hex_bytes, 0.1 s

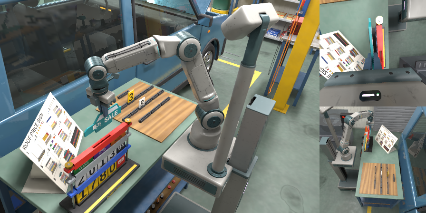R -166 697 940, 9 98 15, 84 1 -55, 5. Base. Camera 1905, 5 56 82, 100 -9 0

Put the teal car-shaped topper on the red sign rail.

744876800800800800FFB800800800
